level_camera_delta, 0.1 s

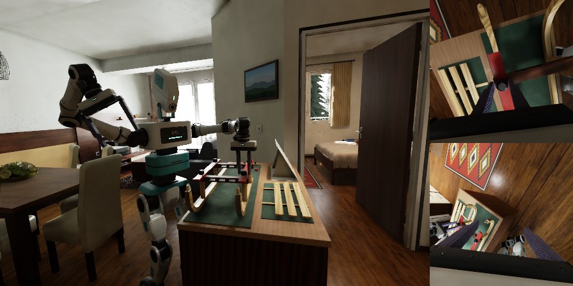R -370 58 754, 41 91 5, -91 42 -9, 128. L 142 304 1016, 0 100 0, -92 0 38, 41. Base. Camera 504, -1 14 99, 100 5 0

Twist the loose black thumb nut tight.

L500500500500500500460 B500500500
